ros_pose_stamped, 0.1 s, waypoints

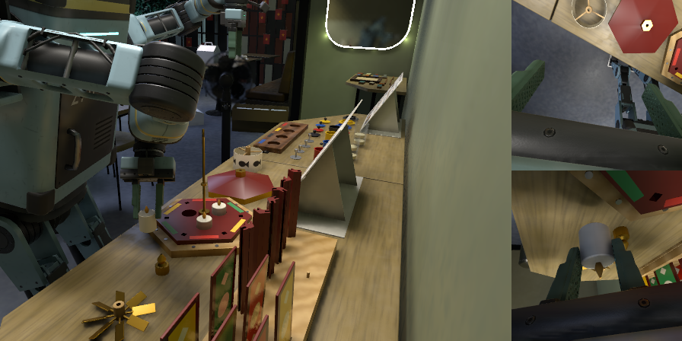R 251 -130 84, 12 -56 -82, 98 21 0, 34. L 362 364 389, 0 0 -100, 0 -100 0, 110. Base. Camera 533 -796 468, -7 93 -37, 99 10 4
right_pose: {position: {x: 0.2509, y: -0.1300, z: 0.0840}, orientation: {x: 0.599, y: 0.743, z: -0.186, w: 0.233}}
right_gripper: {position: 0.0343}
left_pose: {position: {x: 0.3618, y: 0.3636, z: 0.3892}, orientation: {x: -1.000, y: 0.000, z: 0.000, w: 0.001}}
left_gripper: {position: 0.1100}
base: {forward: 0.0000, left: 0.0000, turn_left: 0.000}

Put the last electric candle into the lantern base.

right_pose: {position: {x: 0.2775, y: -0.0810, z: 0.0907}, orientation: {x: 0.351, y: 0.889, z: -0.109, w: 0.272}}
right_gripper: {position: 0.0243}
left_pose: {position: {x: 0.3626, y: 0.3637, z: 0.3893}, orientation: {x: -1.000, y: -0.001, z: -0.008, w: -0.002}}
base: {forward: -0.0001, left: 0.0001, turn_left: 0.000}
